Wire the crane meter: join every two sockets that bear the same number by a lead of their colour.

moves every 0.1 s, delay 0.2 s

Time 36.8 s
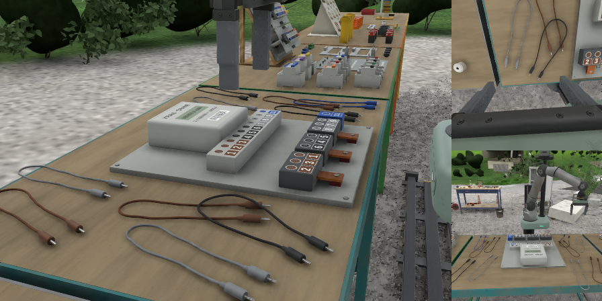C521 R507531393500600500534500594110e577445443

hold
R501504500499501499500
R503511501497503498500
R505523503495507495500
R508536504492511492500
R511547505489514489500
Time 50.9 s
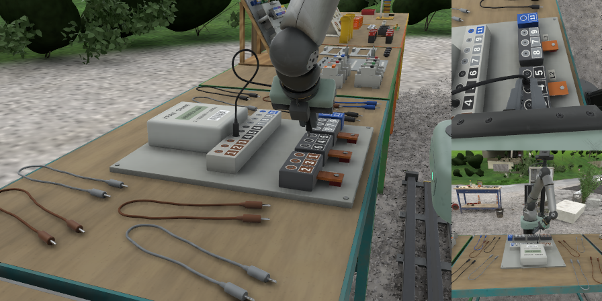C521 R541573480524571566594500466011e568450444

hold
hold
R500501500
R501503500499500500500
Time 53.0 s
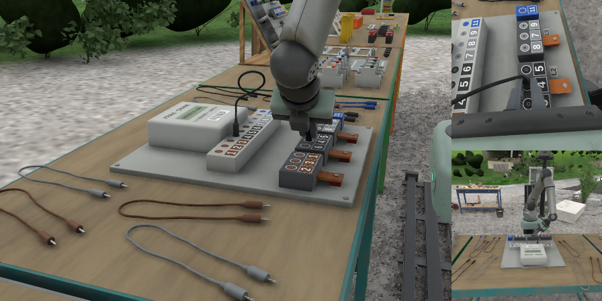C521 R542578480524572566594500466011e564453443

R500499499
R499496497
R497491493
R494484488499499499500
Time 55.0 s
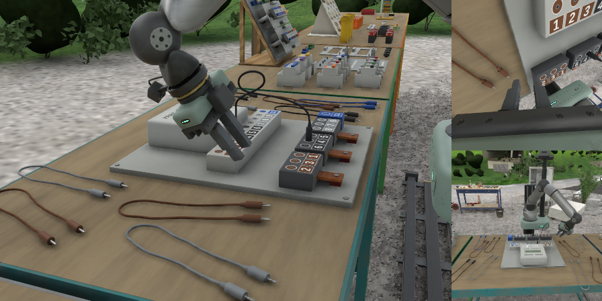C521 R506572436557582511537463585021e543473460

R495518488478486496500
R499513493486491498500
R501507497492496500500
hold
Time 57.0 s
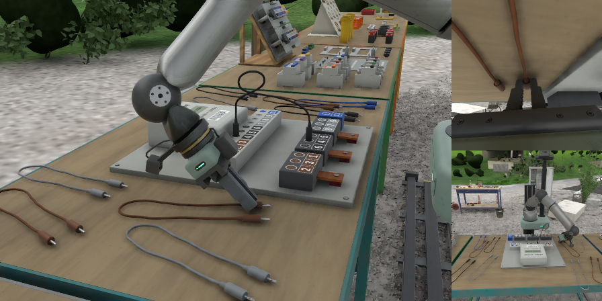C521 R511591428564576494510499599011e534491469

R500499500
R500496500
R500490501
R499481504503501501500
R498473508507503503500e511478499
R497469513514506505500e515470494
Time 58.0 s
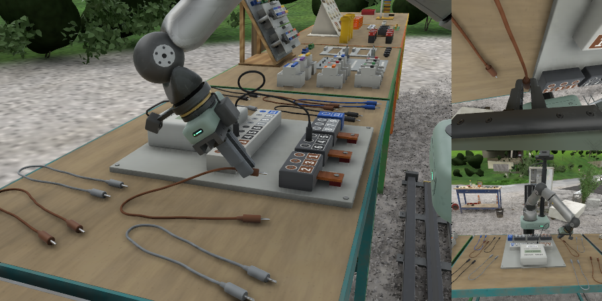C521 R510578433559581502517485597011e541477466

R494490527530515520500
R494491526527515522500
R493491525524515524500
R493490524523515526500e517484481
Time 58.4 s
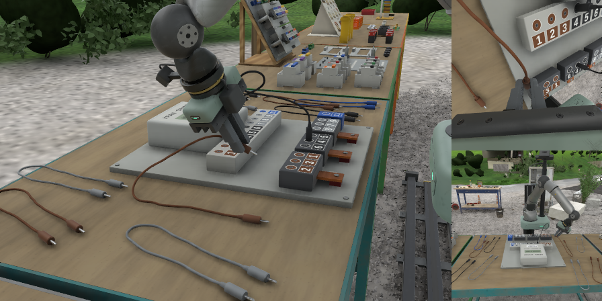C521 R507571446538586533549451572011e550465455

R493489525523514528500e516486482
R492490527521513530500
R492491527518513531500
R493499527514511529500
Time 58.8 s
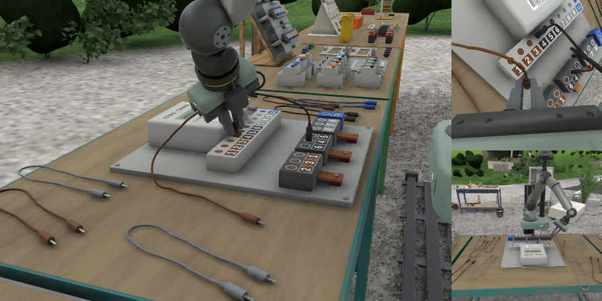C521 R503567457514581557581458540011e558458446

R494508526511508524500
R496516521507505516500
R497519514504502510500
R499516507502501505500
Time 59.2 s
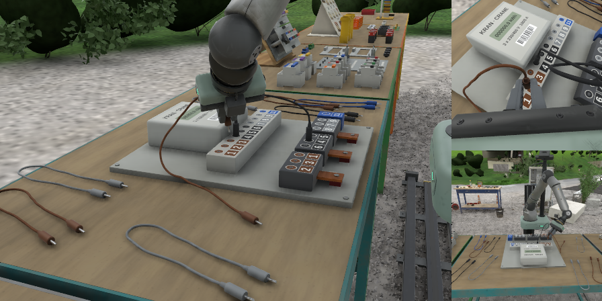C521 R500566469492568573598491519011e560456440

R500510502
R500504500
hold
hold
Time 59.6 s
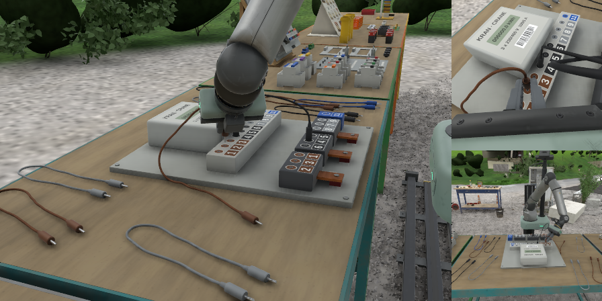C521 R499573473488565575599499517011e557460437

R500500500
hold
R500501500500500501500
R499503501
R500505501500500501500
R500507500
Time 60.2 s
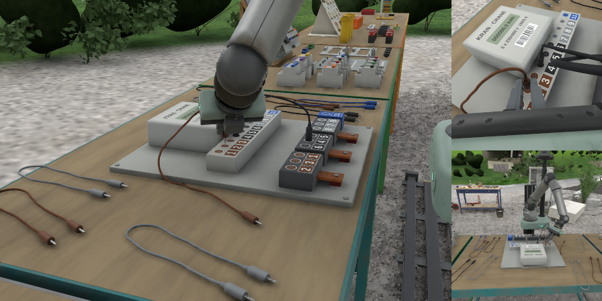C521 R499573473487565575599500517011e556460437

R500508499
R500510500
R500512500
R500512500
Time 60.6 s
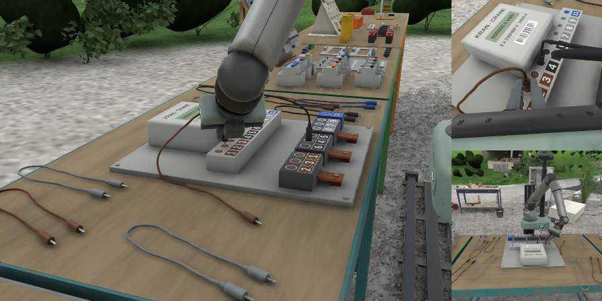C521 R499576473487564576599501517011e555462436

hold
hold
R500504500
R500501500
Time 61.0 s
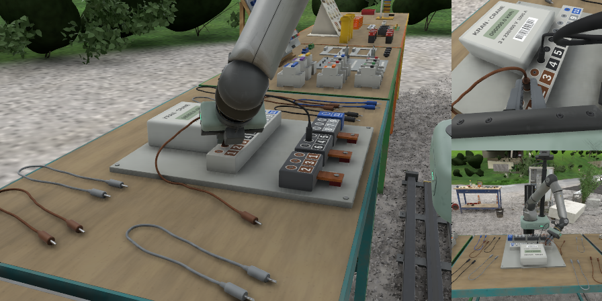C521 R499578473487563576599501517011e553463435

R500500500
hold
hold
R500500500500500500510
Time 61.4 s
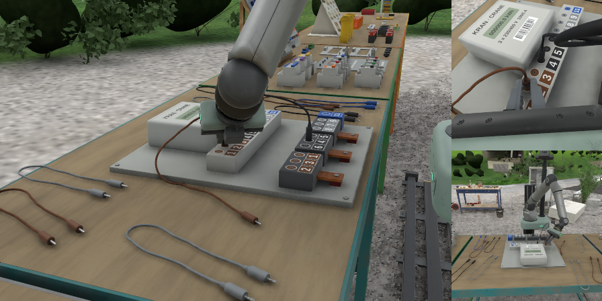C521 R499578473487564576599501517011e554463436

hold
hold
hold
R500499499
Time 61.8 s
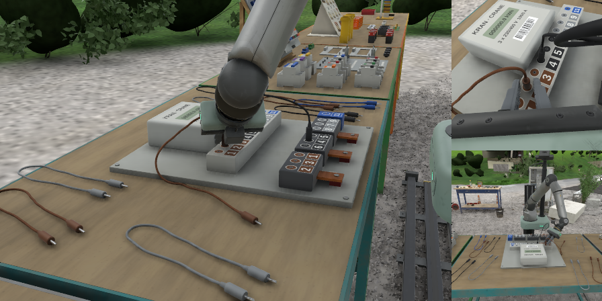C521 R499578473487564576599501517021e554463436

R500497497
R501492492499500500500
R502487486498500499500
R502484480496499497500
R502482474492499494500
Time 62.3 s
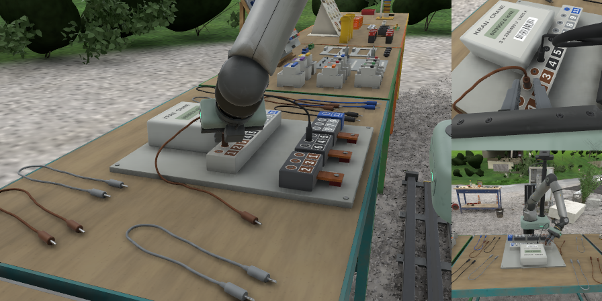C521 R499576471487565575599501517021e555462436

R502485470486498490500
R502492466480496486500
R501500463474495483500e503495529
R501507460468493482500e495502536
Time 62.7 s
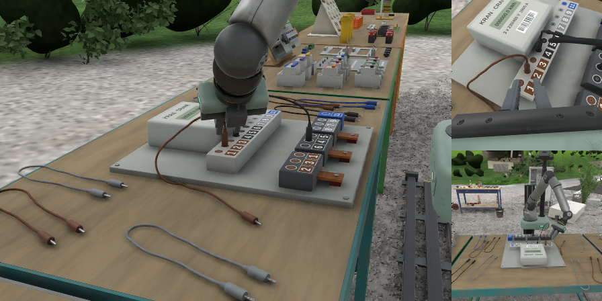C521 R500569462490572569598496518021e561456439

R501511460464492482500
R501512460464491484500
R502514463464491487500
R503516467463491489500
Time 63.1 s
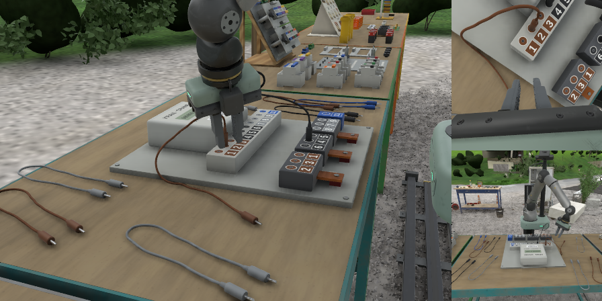C521 R502571443511596527591480536021e559456452

R504517472465492491500
R504517478469494493500e482536547
R503514484476495495500e486533540
R502510491484497497500
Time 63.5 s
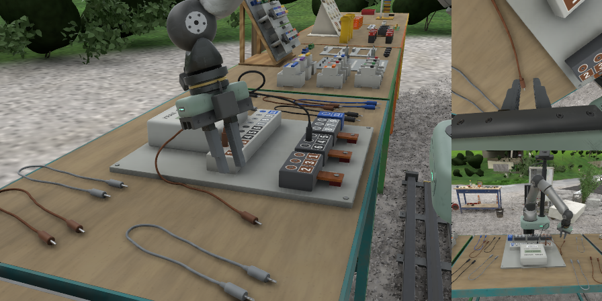C521 R503577428528594479582488557021e551466470

R502506495491499499500
R501503498
hold
hold
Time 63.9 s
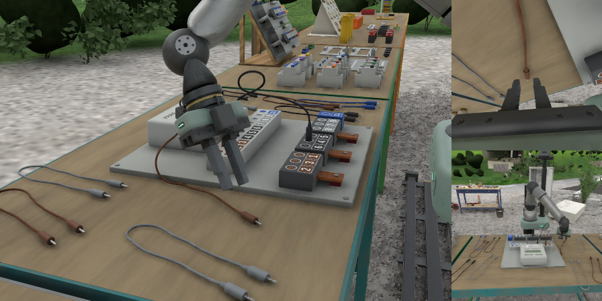C521 R504581423534584457578500563021e547477482

hold
R502503498498500498500
R505507495495499496500
R508512491492499494500
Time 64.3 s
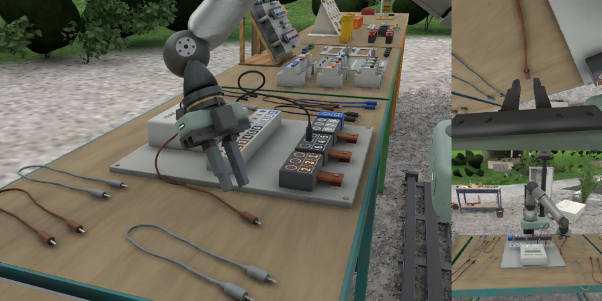C521 R504581423534583457578500562021e547477483

R510516488491499493500
R508517490492499494500
R505515493494499495500
R503510497
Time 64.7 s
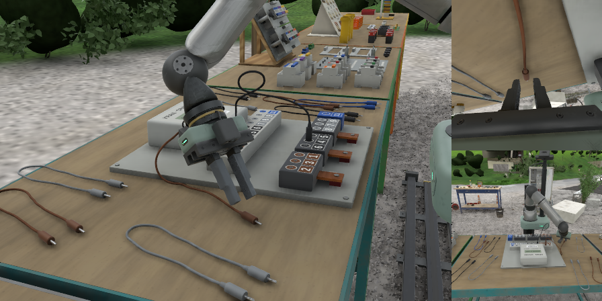C521 R508586419542575449577500564021e543485486

R501506499
hold
R500501500499500500478
hold
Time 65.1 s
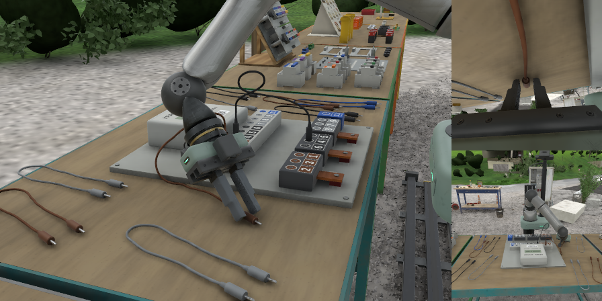C521 R509591417546571446577500564021e540491487

hold
hold
R500499500
R500497501501500500500
R500493501502500500500
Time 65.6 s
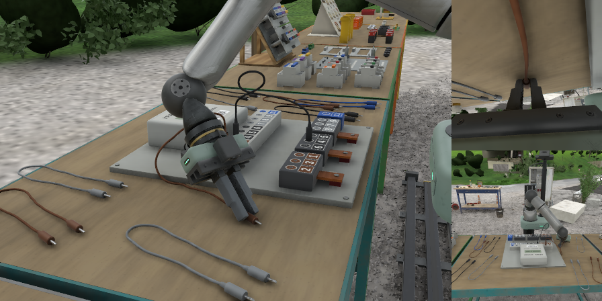C521 R509591417546570445577500564011e540492488

R500488501506501501500
R500483502511502502500
R502481505518502503500
R503481508523503504500
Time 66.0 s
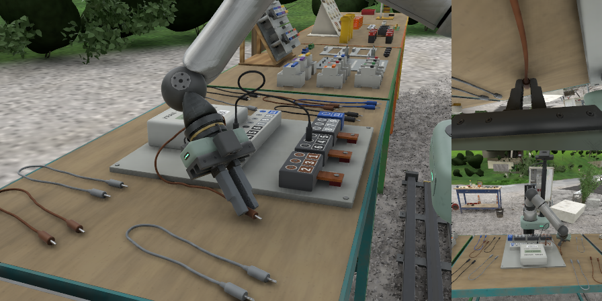C521 R509588418545573448577498564011e541487486

R505481509527504506500
R507482512529504507500e523459458
R509484514529505508500
R510485516529506510500
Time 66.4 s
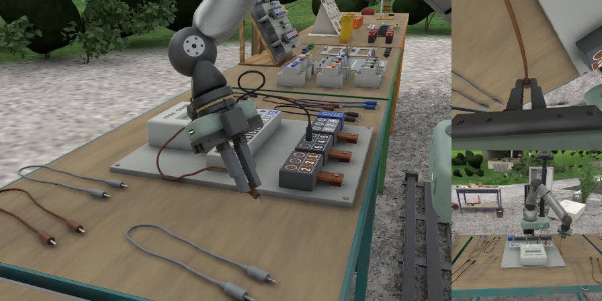C521 R510580421537589473581484557011e549469471

R513485517529506512500
R514486519530506513500
R514486520529506514500
R514486518527506515500
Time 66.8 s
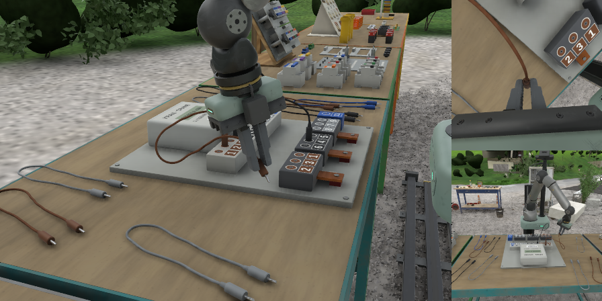C521 R515573428521597512589476540011e561455453

R516488519526505516500
R517490519524504516500
R517497518520504514500
R516506516515503511500
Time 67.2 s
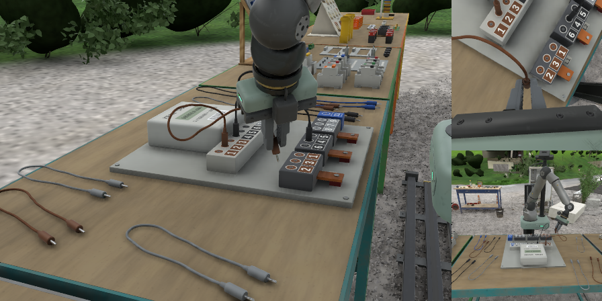C521 R521567437501587549596486523011e572448439

R512514511510501507500e491508489
R509517507506501504500
R505514504
R502508501
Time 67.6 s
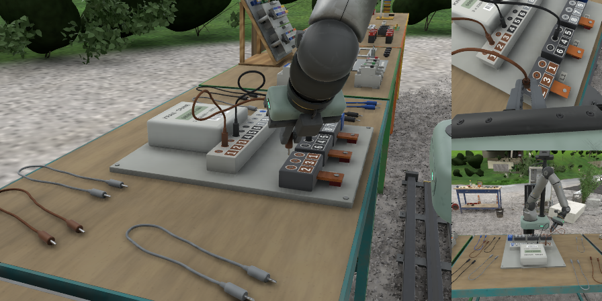C521 R527568443490574567598498518011e573449431

R500503500
hold
hold
hold
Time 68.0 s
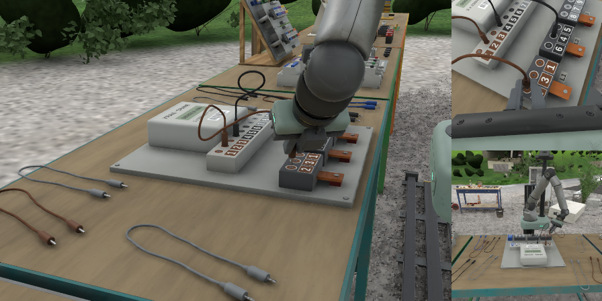C521 R529573444488571570599500517011e570452430

hold
hold
R500502500
R500503500501500500500
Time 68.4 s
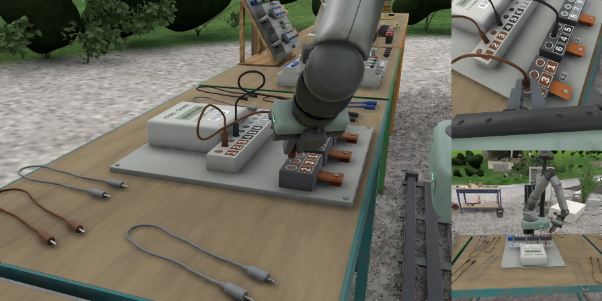C521 R529573444488571569599500517011e570452430

R500505500
R500507500
R500508500
R500509500
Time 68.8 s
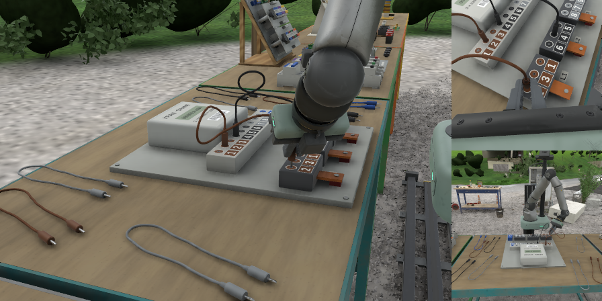C521 R529575444488570570599499517011e569453429

R500510500
R500511500
R500510500
hold
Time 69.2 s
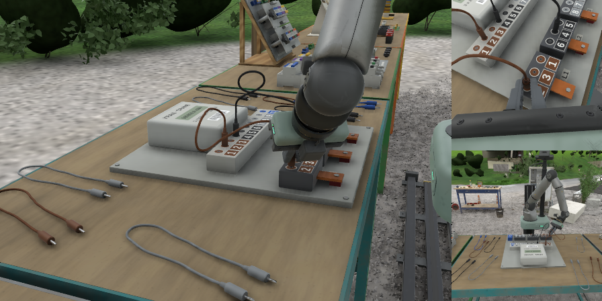C521 R529577444488570571599500517011e567454427

R500503500
R500501500
R500500500
hold
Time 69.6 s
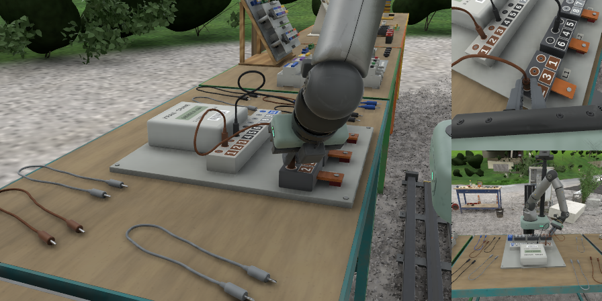C521 R529578444488570571599500517011e566455427

hold
R500500500499500500510
hold
hold
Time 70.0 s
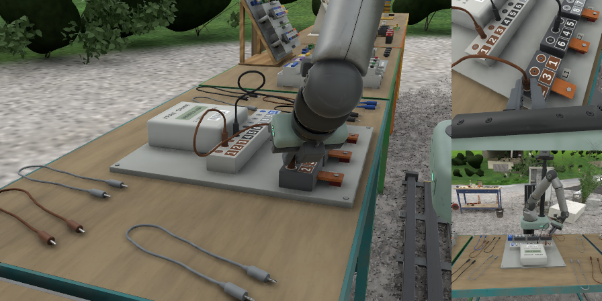C521 R529578444488570570599500517011e566455427

hold
R500498498
R501496496
R500490493
R499481490500499499500
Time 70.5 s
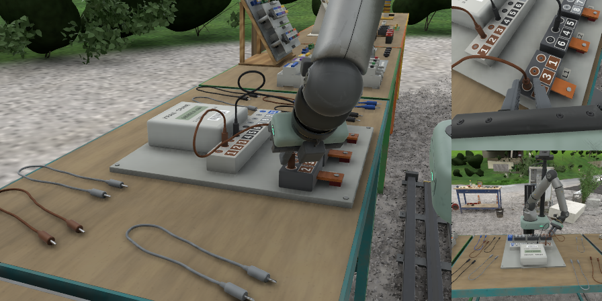C521 R529577444488571570599500517021e567454428

R493472489498498497500
R483466491495496494500
R470466496492494491500
R458471502489492489500
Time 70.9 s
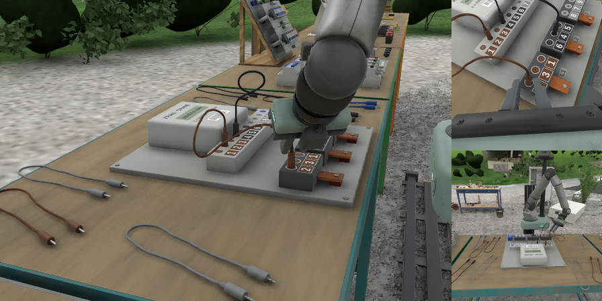C521 R528569440489572569598498518021e572450430

R450477508488490488500
R448483511488489488500
R447486512487488488500
R444485513486487489500
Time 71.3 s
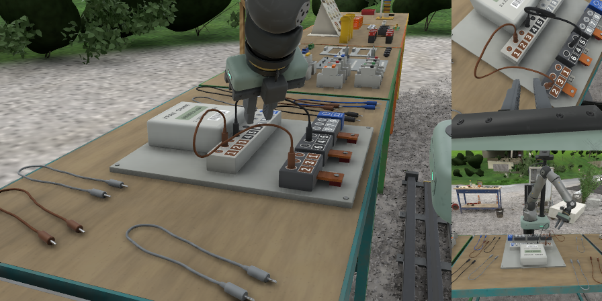C521 R513557439493581558595488529021e573447439

R443485513485486490500e469520527
R442485513484486490500e465527528
R443485514484486491500e463534526
R445485512484485492500e461541522
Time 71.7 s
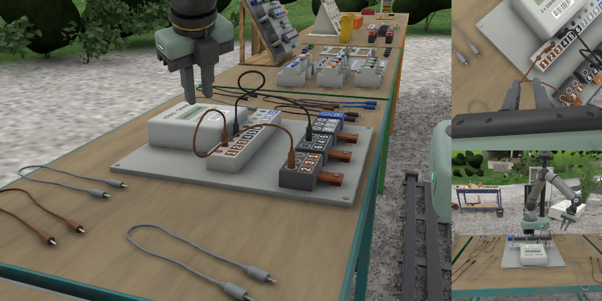C521 R486549445501593537583478552021e562454449

R450490512484485493500
R458501510484485494500
R468516507485486496500
R477534504486488497500
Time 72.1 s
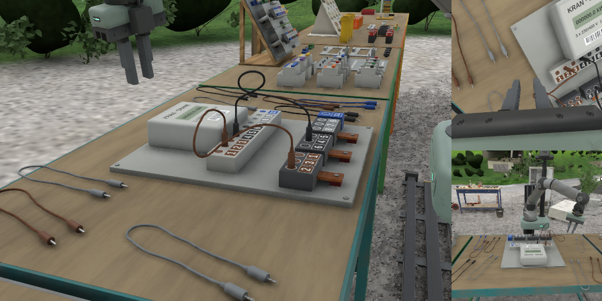C521 R464543449508598517569482571021e544472459

R483549501489490497500
R488558500493493498500
R491557499496496500500
R492550499498498500500
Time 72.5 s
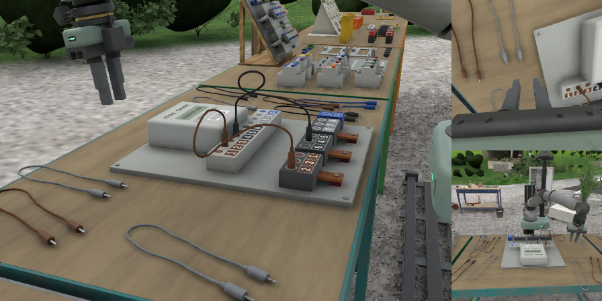C521 R451556452515599495551496586021e532494462

R492539499499499500500
R494527499
R497514501
R498506501
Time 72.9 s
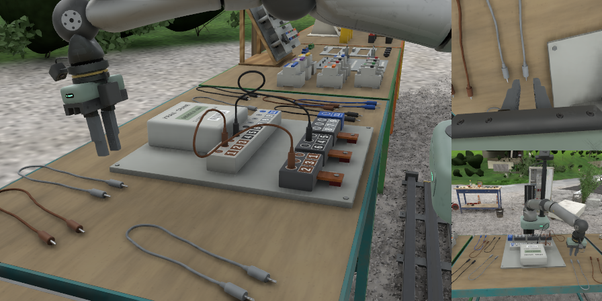C521 R447577452516598492547500588021e527510462

hold
hold
hold
R503505498
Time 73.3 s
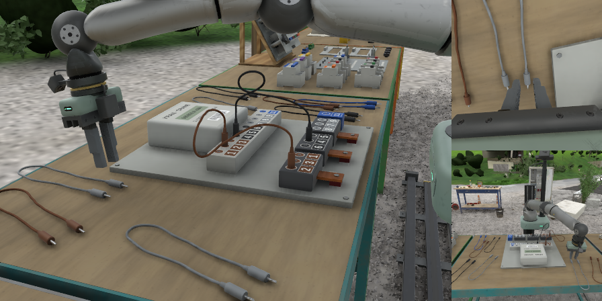C521 R446582452516598492547500588021e526514461

R506512497
R507519497
R506521497
R504516497
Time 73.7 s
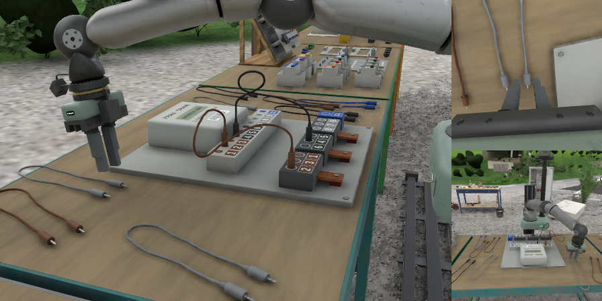C521 R447585451516598492547500588021e527511462

R501509499
R500504500
R500501500500500501479
hold
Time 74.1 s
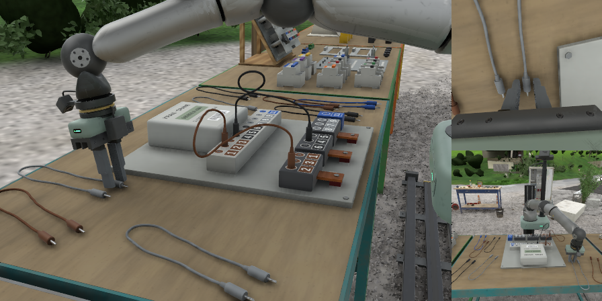C521 R449592450516598492547500588021e527511463

hold
hold
R501500499
R503498498
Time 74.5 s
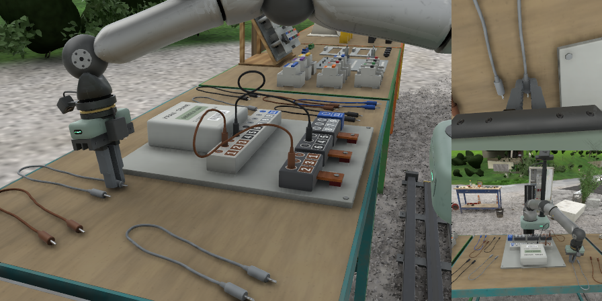C521 R449592450515599492547500588011e527510463

R507495495
R516493490e508475510
R526492485e511465511
R532494482
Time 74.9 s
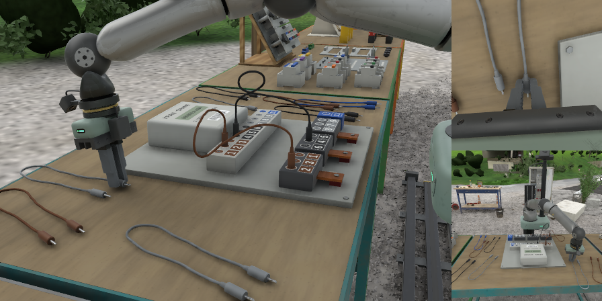C521 R451591448515599492547500588011e528507464

R535498480
R537501479499501499500
R537501479
R531503482
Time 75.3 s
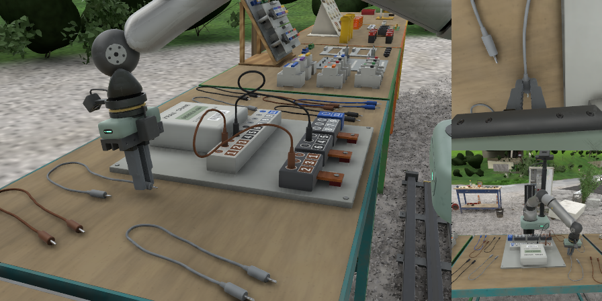C521 R466589441515599492547500588011e534491467

R523506487
R514507492
R507505496
hold
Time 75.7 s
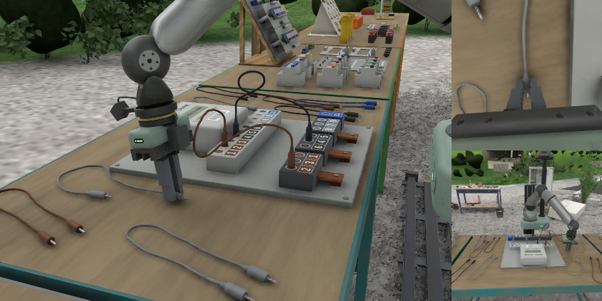C521 R478591434515598491548500588011e538482467

R500501499500500500510
R500500500
hold
hold
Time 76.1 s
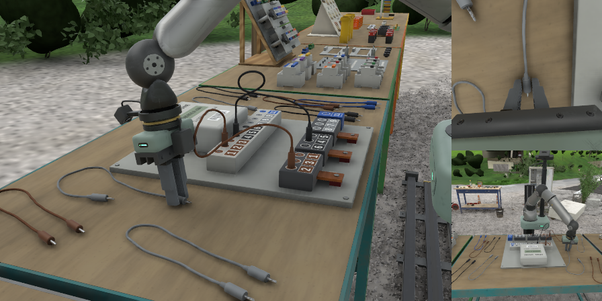C521 R480592433515598491548501588021e539482466

hold
R499497500500500499500
R498493501499500497500
R495488503495500492500
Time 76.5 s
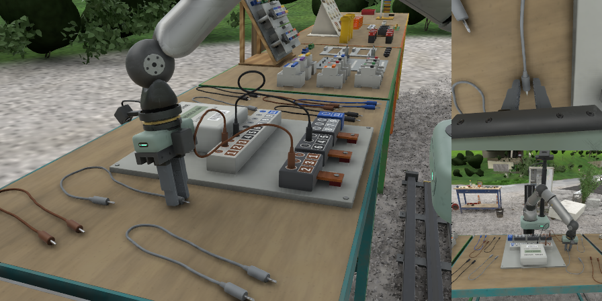C521 R480592433515598491548501588021e539482466

R492484505492500486500
R489483506490500483500
R489485506490500483500
R491488505492500486500
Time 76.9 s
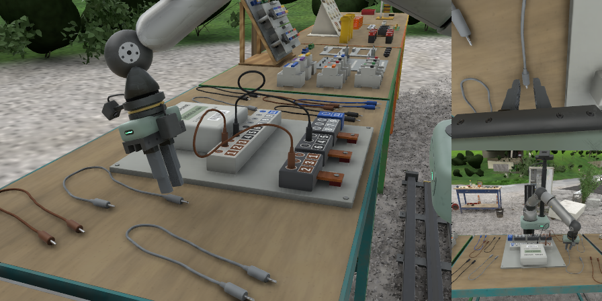C521 R477586435530594483548500588021e536487468

R494492503494500490500
R498496501497500495500
hold
R500500500
